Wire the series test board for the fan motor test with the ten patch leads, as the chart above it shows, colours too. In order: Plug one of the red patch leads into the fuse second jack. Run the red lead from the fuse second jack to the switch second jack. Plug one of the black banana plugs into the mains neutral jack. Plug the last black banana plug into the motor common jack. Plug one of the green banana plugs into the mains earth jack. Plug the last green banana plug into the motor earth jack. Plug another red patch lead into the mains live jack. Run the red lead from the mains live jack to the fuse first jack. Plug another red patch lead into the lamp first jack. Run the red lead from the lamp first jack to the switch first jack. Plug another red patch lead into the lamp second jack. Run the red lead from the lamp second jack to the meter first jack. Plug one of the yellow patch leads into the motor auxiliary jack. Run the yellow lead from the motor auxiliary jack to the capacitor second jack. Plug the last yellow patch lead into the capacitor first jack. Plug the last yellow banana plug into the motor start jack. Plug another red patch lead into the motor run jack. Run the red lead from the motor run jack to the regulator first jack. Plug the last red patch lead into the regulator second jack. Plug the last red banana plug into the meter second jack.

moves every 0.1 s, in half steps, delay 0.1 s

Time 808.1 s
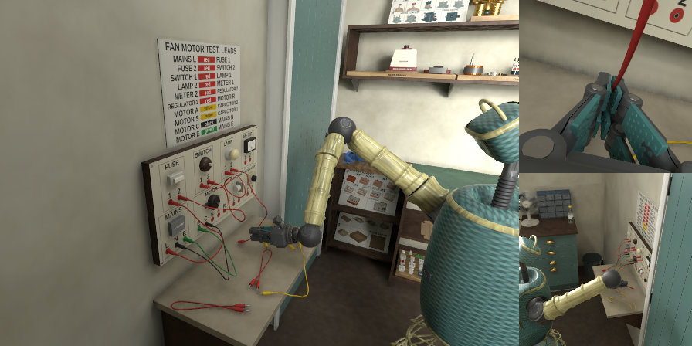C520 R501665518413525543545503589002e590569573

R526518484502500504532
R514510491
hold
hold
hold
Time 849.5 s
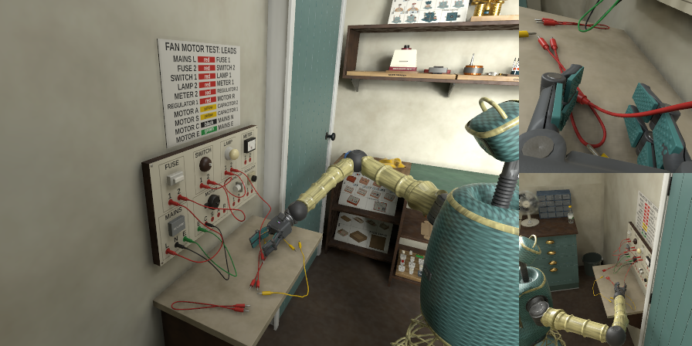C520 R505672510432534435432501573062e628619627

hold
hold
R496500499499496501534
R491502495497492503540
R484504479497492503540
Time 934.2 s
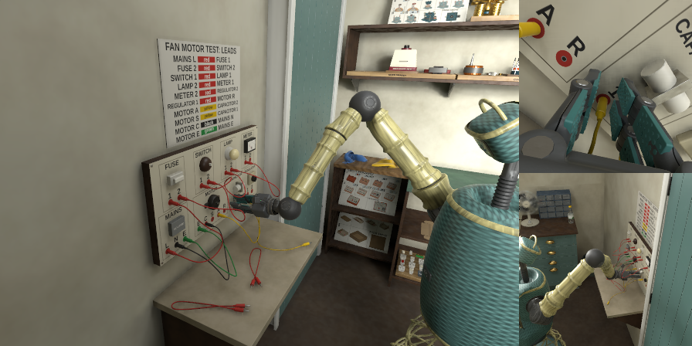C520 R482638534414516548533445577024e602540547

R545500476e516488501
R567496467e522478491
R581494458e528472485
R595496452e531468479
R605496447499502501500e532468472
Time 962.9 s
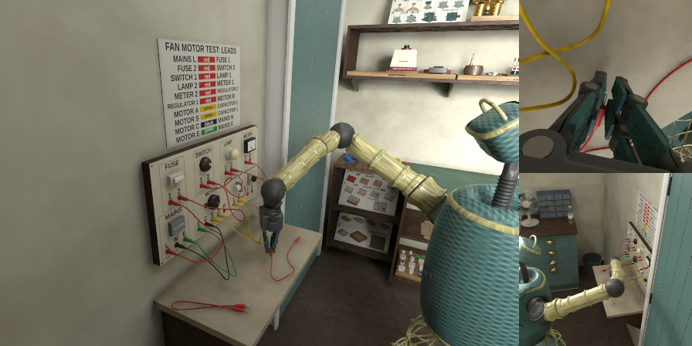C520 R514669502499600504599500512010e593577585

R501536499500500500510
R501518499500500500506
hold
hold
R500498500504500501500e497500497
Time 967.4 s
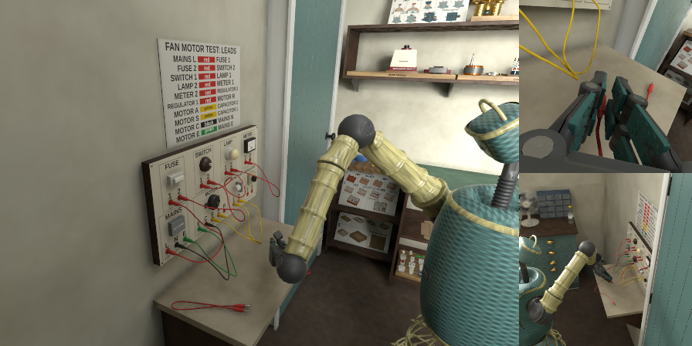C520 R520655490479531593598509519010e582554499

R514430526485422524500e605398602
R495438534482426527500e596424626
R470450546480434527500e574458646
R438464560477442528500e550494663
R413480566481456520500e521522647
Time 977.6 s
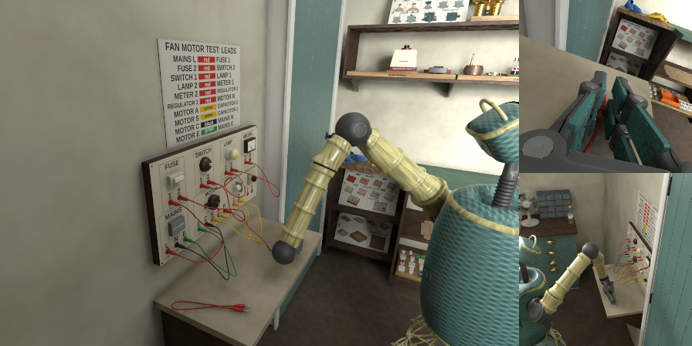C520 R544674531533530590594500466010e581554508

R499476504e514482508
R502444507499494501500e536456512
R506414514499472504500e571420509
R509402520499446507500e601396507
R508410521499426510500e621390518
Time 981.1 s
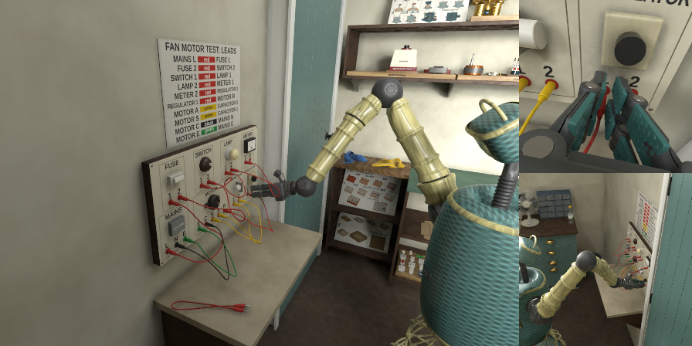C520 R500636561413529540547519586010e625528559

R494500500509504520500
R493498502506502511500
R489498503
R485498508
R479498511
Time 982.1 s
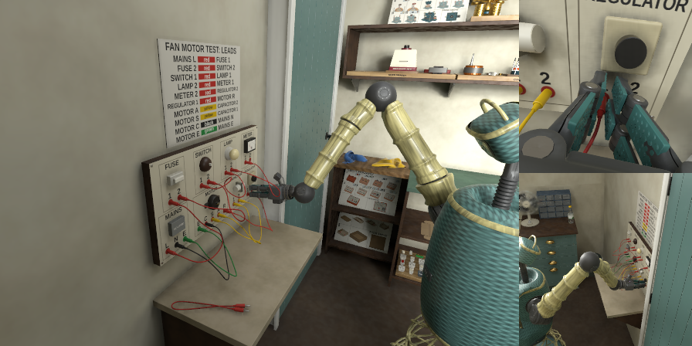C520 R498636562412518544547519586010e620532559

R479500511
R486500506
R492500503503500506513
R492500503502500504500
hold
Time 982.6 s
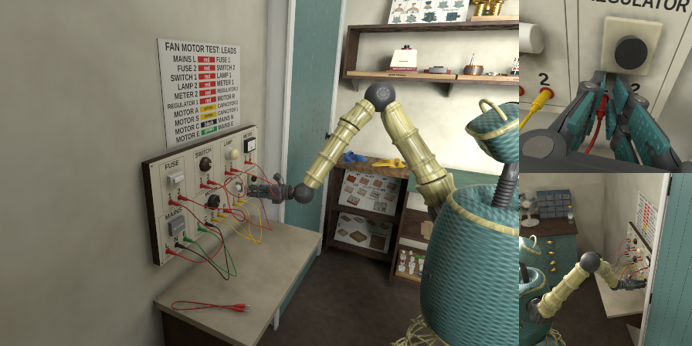C520 R497636563412517544546519587013e619532559

hold
hold
hold
R522498488
R546500475
R568496465e527482498
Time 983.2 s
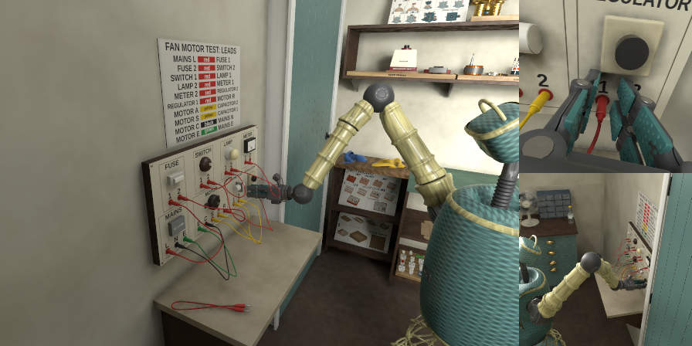C520 R498637562412516544546519587024e619532560

R582496462
R601496457500502500500
R614498446500504500500
R610504433499518499500e515470440
R595514428496534496500e483478416
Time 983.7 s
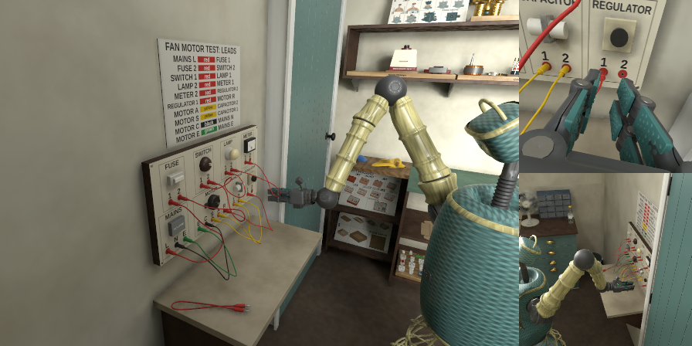C520 R522636550412516544547519586024e629525556

R570522429494546495500e452496414
R552526433491554495500e435510409
R543530436490560493500e431518404
R532532431487564493500e429526412
R520532426484566493500e427536426
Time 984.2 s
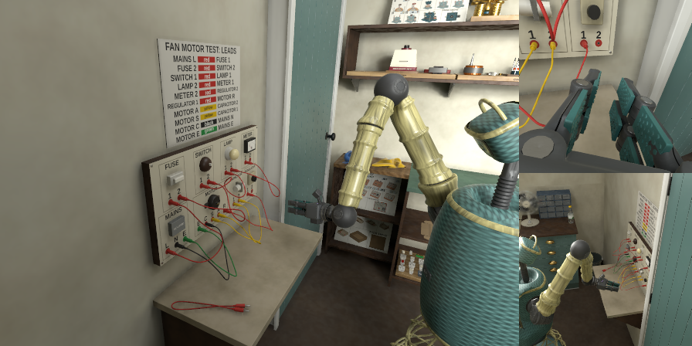C520 R541641532438523575579522558024e618524533

R509534415476568494500e429542450
R497530401464568494500e436546478
R483524390450562497500e445544503
R465518385441554502500e456540527
R451512383432548511500e463538542
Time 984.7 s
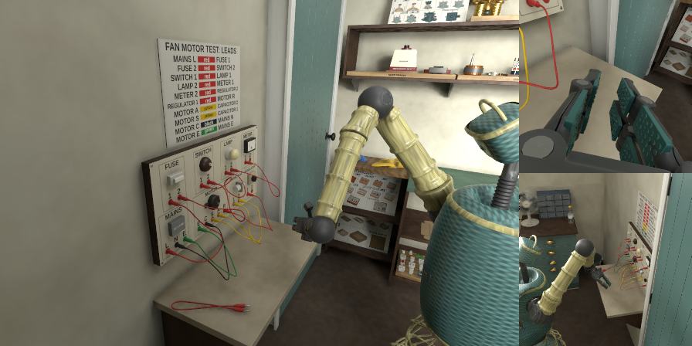C520 R542649507491549587597524497024e601534522

R441508381431540518500e470536549
R436506382433540525500e473534540
R433506379439546527500e471534525
R433510379447556527500e468534502
R434514377454564525500e465532478
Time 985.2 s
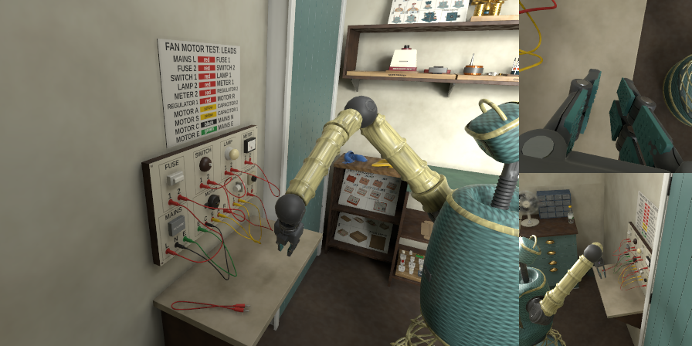C520 R526651475506589544580522445024e592544530

R437518377461572521500e465532461
R440520383468580517500e465532450
R437530389472584515500e466532440
R430540399475584515500e470532433
R434548424481570515500e474532440
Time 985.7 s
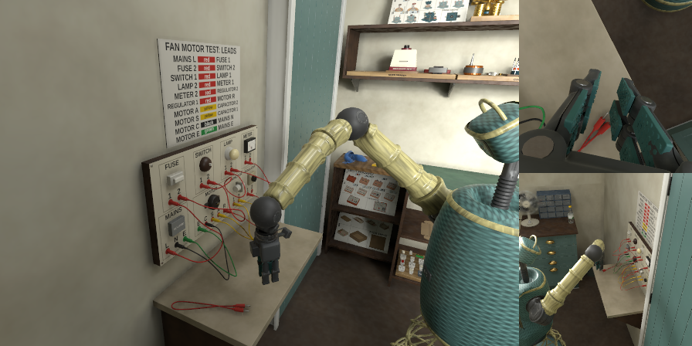C520 R511655446507599512529510405024e582552518

R442550459490546513500e477530457
R461540486496524510500
R481518496
R496502499
hold
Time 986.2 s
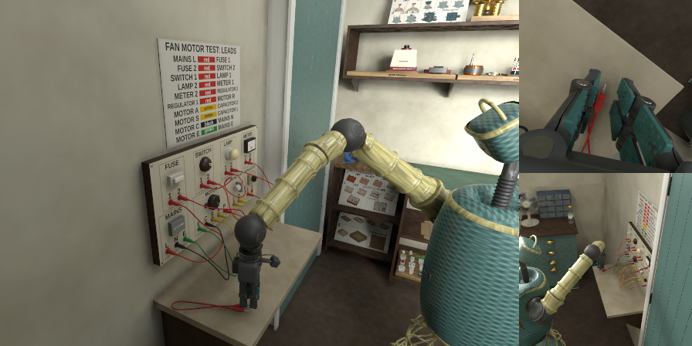C520 R497666433500600501483501401024e577559507

hold
hold
R525518494500500500489
R548536490
R538540492
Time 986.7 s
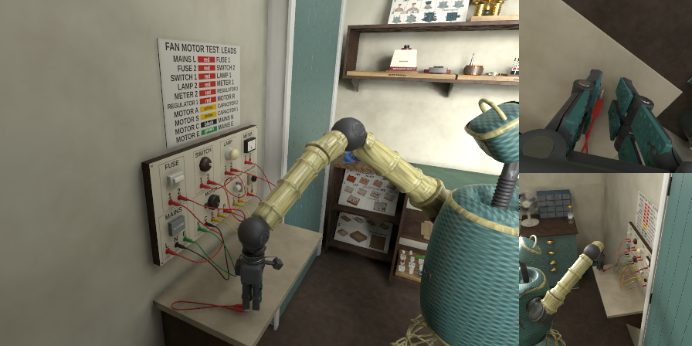C520 R499668433499600500483500401020e578558507

R513532498
R500524500499502499500
R496514499
R484504502
R475500504500500500525
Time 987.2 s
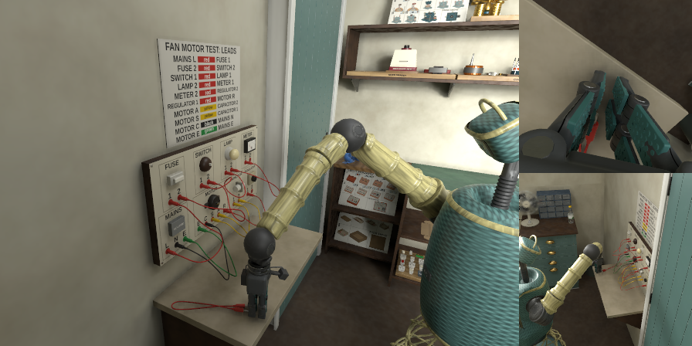C520 R503676432500600500482500402013e577559506

R480500503
Re496508504
hold
hold
hold
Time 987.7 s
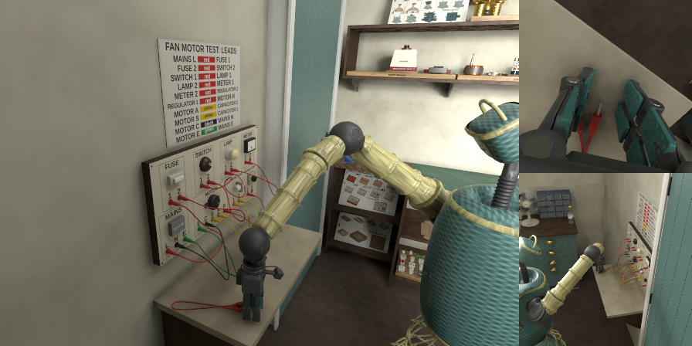C520 R500676432500600500482500402038e576562506

R500500500500500500481
R500500500
hold
hold
R496498502
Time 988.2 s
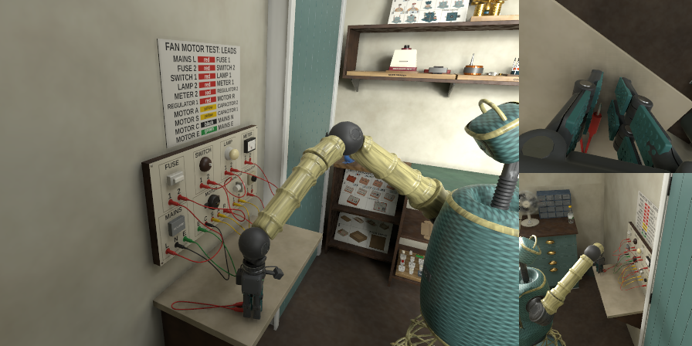C520 R500676432500600500482500402019e576562506

R487500505
R480500506
R478502506
R483502503
hold
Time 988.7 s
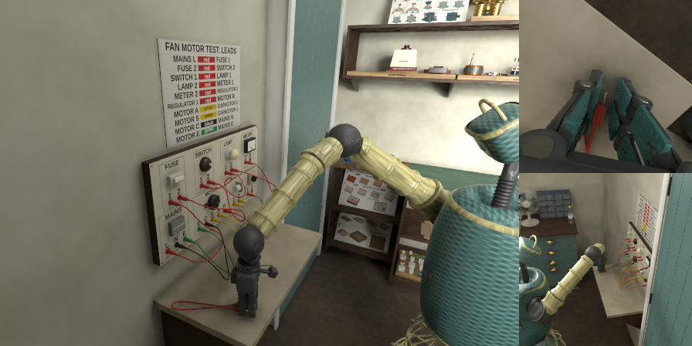C520 R495676434500600500482500402019e575563506

hold
R500498500501500501481
hold
R500500500
hold
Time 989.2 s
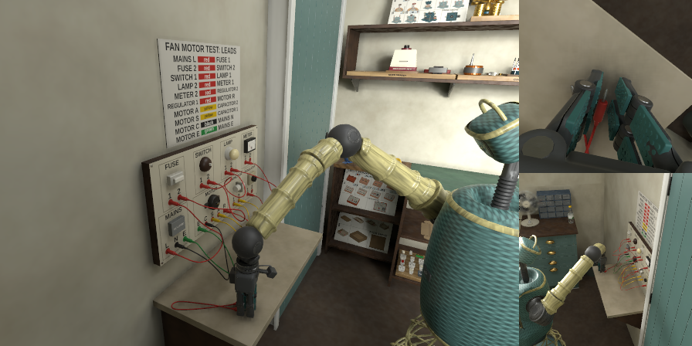C520 R495676434499600500482500402019e574564506

hold
hold
hold
hold
hold
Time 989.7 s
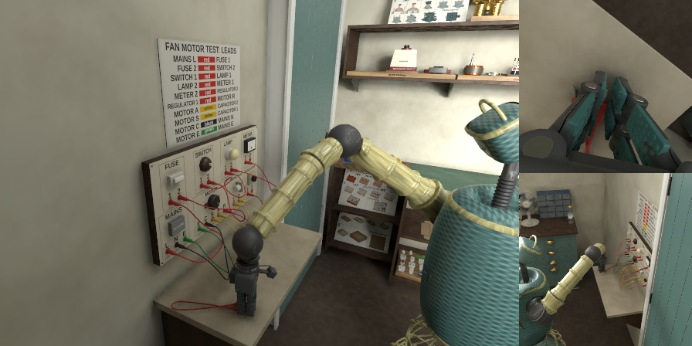C520 R495676434499600500482500402010e574564506

hold
hold
hold
hold
R504468498
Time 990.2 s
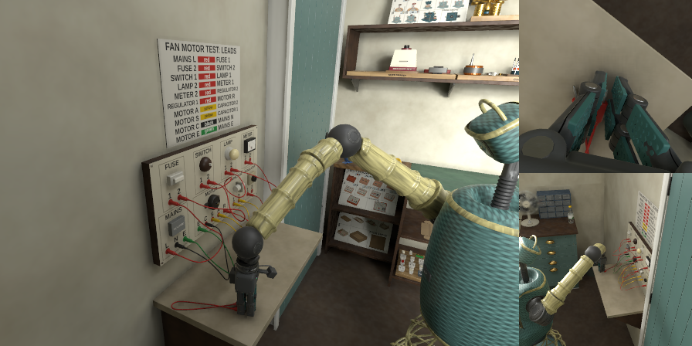C520 R495676434499600500482500402010e574564506

R510434498e519470515
R517402502500498500500
R520386505500494500500
R524378506501490499500e542446523
R529378510501488499500e540450527
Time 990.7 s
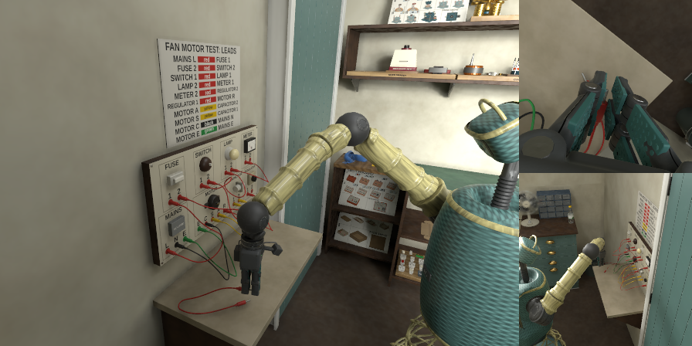C520 R499654434499600500485500401010e581554509

R532380516501486499500e543452530
R535380519503482497500e543454530
R536380517503480497500e543458527
R535382519503480500500e543460527
R535382519503480500500e542464526
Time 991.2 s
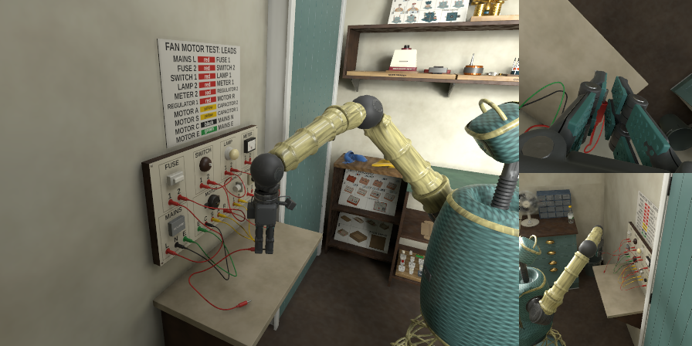C520 R508621438499600501501501400010e593541517

R533380517503480497500e539466520
R529378516503482497500e537468513
R526380513503486500500e536472506
R519378509503490500500e530478498
R513378507501494499500e522482485
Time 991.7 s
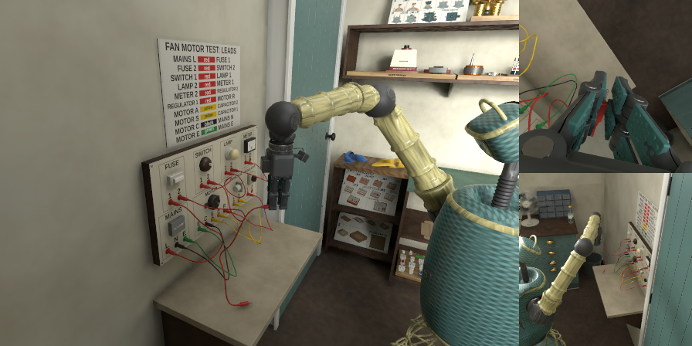C520 R515592443499600503516503401010e604532522

R504398501e515486478
R501420501e509492478
R503444508501498501500e508494491
R508466518
R515484531500496500500
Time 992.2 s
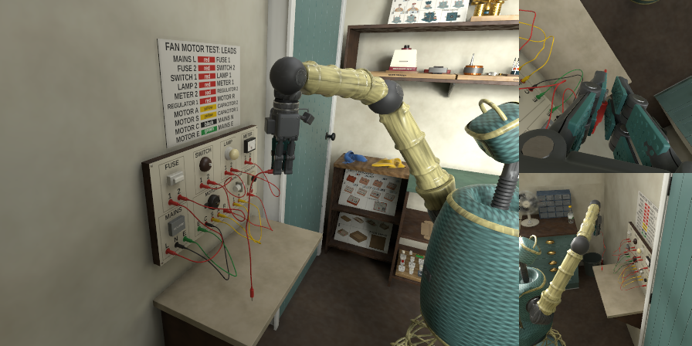C520 R517566444499600503520504402010e609528519

R521496542501494499500
R523498554501494499500
R529498563500494500500e527492564
R533498575500492500500e532494577
R539498587503490500500e541494582
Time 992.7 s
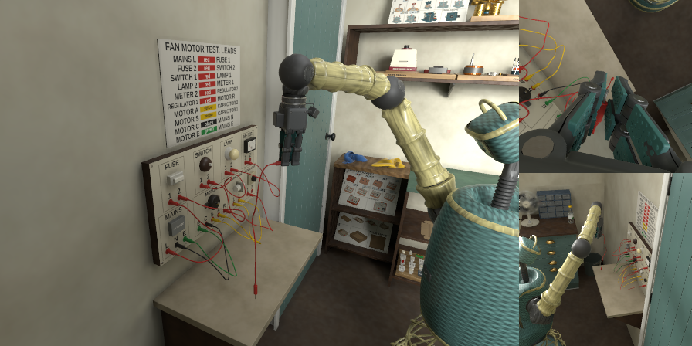C520 R524565459498600504525504403010e615525531

R544498596503490500500e548496589
R548498606501488499500e552502596
R553498619501486499500e558508604
R556498627503486500500e564516610
R559498630503486500500e567522610
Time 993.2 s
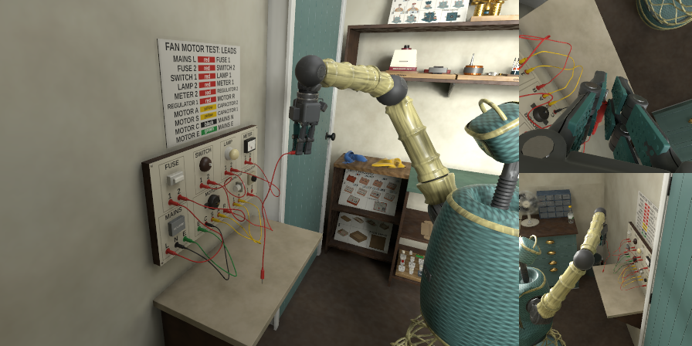C520 R535565484497600505535505406010e629525557

R558498631503486500500e568530605
R558498631504486498500e568536603
R556498630504486498500e568542597
R553498621503486500500e565542586
R550498610501488499500e557544576
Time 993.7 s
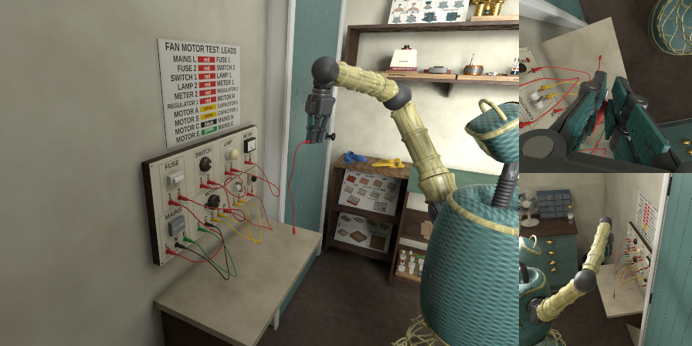C520 R553565523495600506548507413010e648534587

R543496598503490497500e550542564
R538498588504490498500e543538554
R532498577503490500500e540536546
R529498566503492500500e534532537
R524498556501494499500e526528530
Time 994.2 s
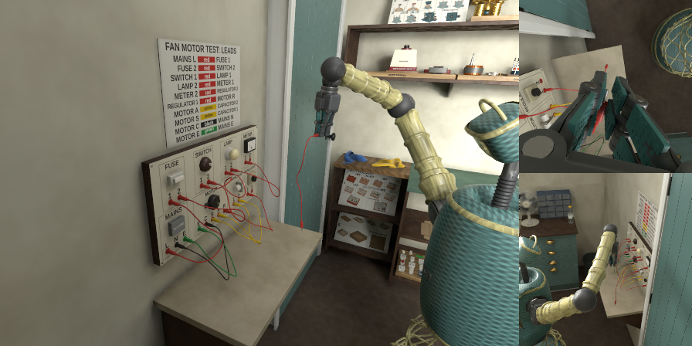C520 R563565546494600506557508418010e662546604

R518498545501496499500e521522525
R514498532
R511498521501498501500
R505498510
hold
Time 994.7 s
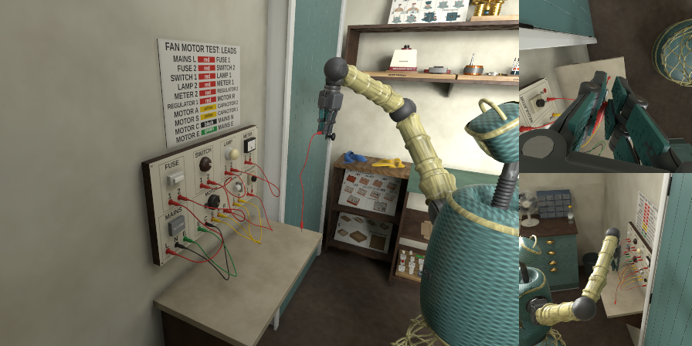C520 R568565558494600507560509420010e667552611

hold
hold
hold
hold
hold
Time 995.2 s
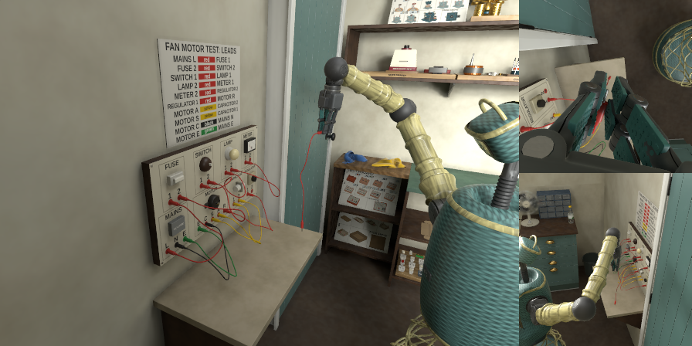C520 R568565558494600507560509420010e668552611

hold
hold
hold
hold
hold
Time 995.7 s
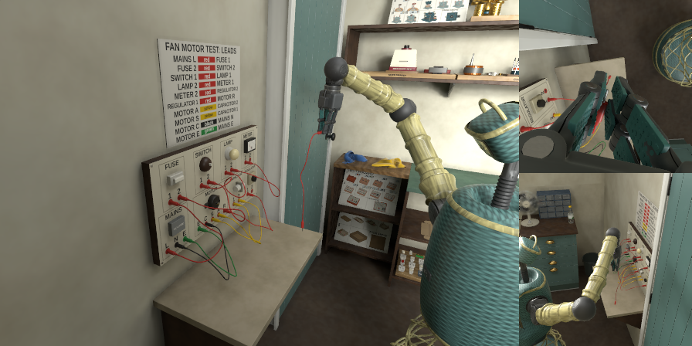C520 R568565558494600507560509420010e668552611

hold
hold
R500504500
R499532501500496500500
R497564500500490500500
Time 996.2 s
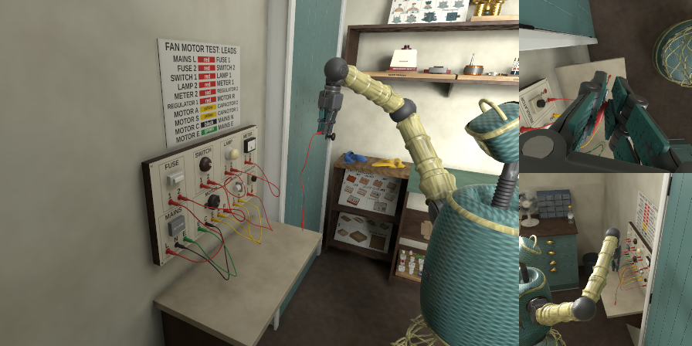C520 R568566558494600507560509421010e668552611

R493594487499482499500e491540527
R489610468498474496500e480540525
R487610447498466493500e469528515
R487602430497460494500e458516504
R485596420497458494500e449510496
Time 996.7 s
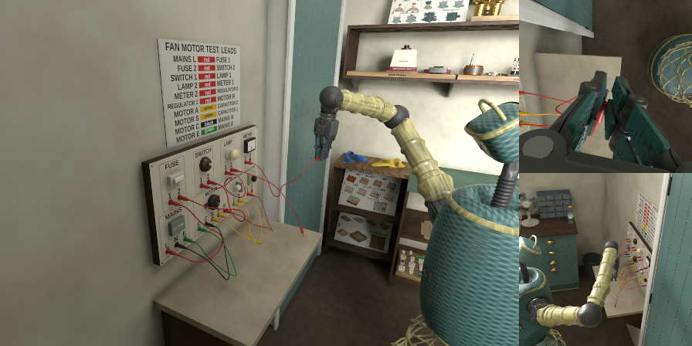C520 R566593550496600505577506437010e664561616

R480594416498458493500e437504485
R471590415498458493500e429498477
R462588415497460494500e420496471
R454586418497462497500e414498466
R445584421499464499500e407502459
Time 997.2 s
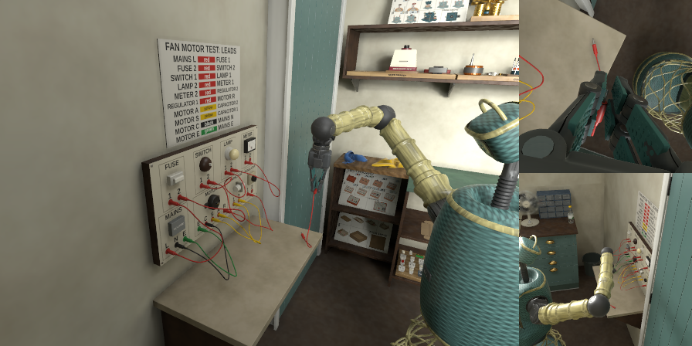C520 R558618528500600504596501470010e645561611

R437582424500466500500e402506455
R428578427499470501500e402512452
R426580433499472501500e404518451
R425586443499474501500e408526452
R424594461499478501500e418536461
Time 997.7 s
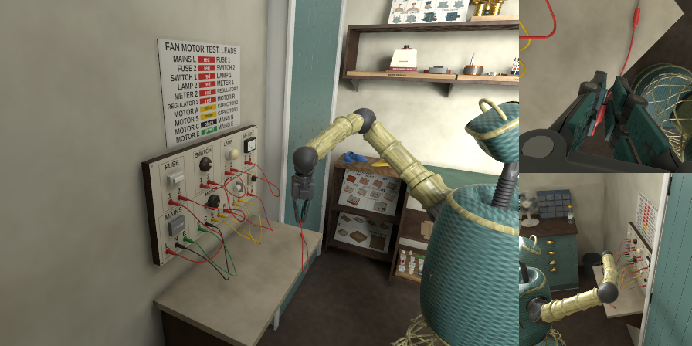C520 R540641509500600504600500500010e619563598

R426600480499484501500e428544471
R434604501e441550483
R444606513e455552493
R466590512e469542498
R486568506500500503515e480530501
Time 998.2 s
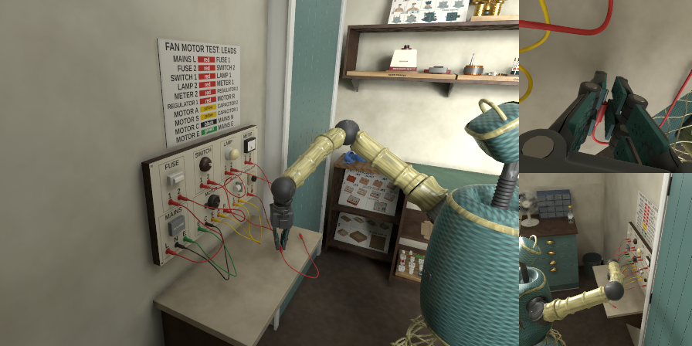C520 R524666506500600504600499509010e600575591

R497534500
hold
hold
R500496500504500501503
R498486496528502502500e476474453
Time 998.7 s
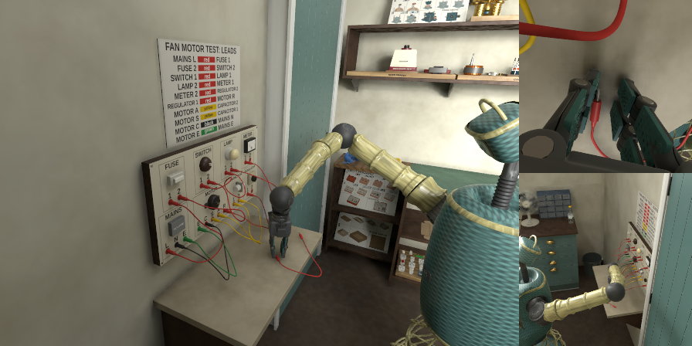C520 R523675507499600504600500509028e597579591

R500474489555502505500e456442398
R499472477568502506503e444438367
R501480473568504506500e439452355
R499492472565506507500e440464345
R499494469564504505503e442484346
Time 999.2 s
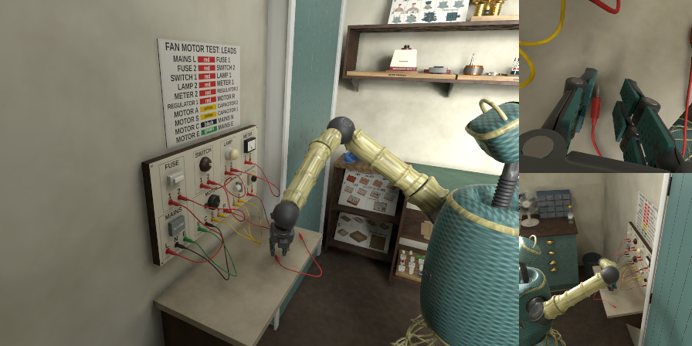C520 R523671503496585552600500507031e586567566

R502494463565504504500e444502343
R500496465567506505500e450510337
R500498465565506504500e458516340
R500496467558504503500e469524355
R501498476540502502500e483520401
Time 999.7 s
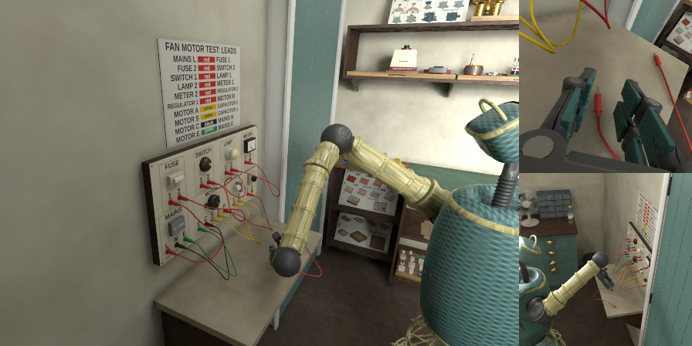C520 R523670495498542591600500502034e573567524

R501498490518500501500e492510456
R501498499
R500500500500500500500
R500502500500500500497
R500508506500496500500e507490490
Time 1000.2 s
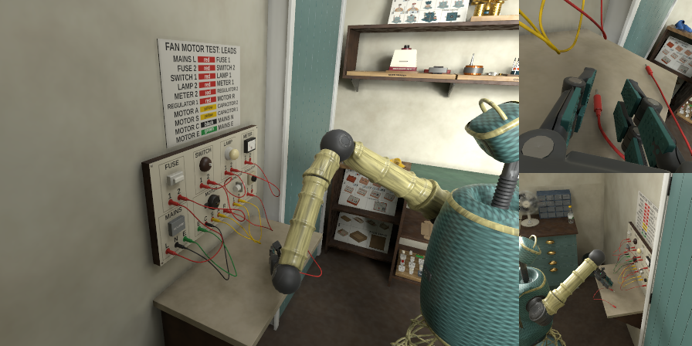C520 R523669493498530595600500502034e571570512

R499516516500490500493e515478476
R501518520500486500500e519470465
R499518521500484500500e520468464
R499516516499488499500e513480474
R499512504499496499473
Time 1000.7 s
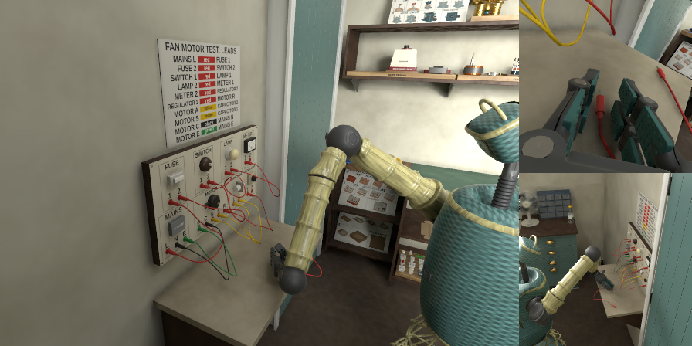C520 R522674497488529595599501513027e574564505

R500508500
R497506500499500501500
hold
R499506501
R507488507
R519462515
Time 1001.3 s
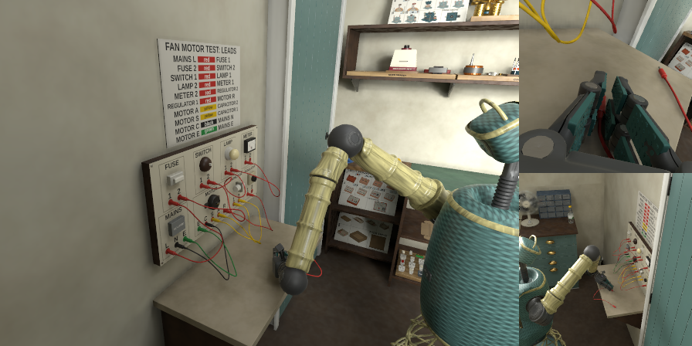C520 R523674497488529595599500513010e575563503

R532434533499494501500e550428520
R543422551499488499500e568412539
R547426569499482499500e576412566
R546434582499476499500e580418584
R544442591499470499500e588424594
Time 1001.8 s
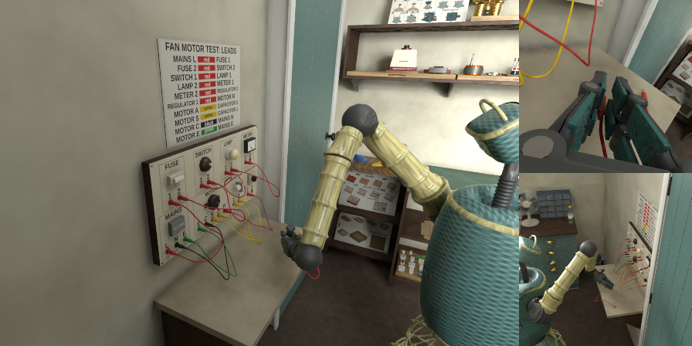C520 R531659508479531593597501522010e589545513

R541446594497466497500e596430602
R528450598500462497500e602440610
R512450602503456497500e608452618
R487458601507450496500e608468624
R466464597511444494500e604484626
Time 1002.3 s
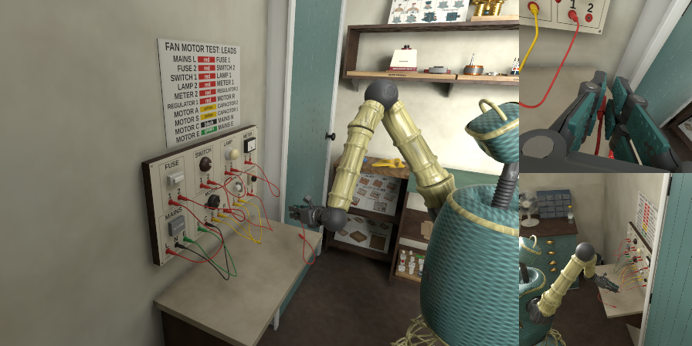C520 R540645532452532582586499551010e616528541

R445470591513444495500e591502622
R427474580511450497500e573518612
R411482568507462498500e538528588
R400490557503476500500e502532557
R408494545501488501500e481528532
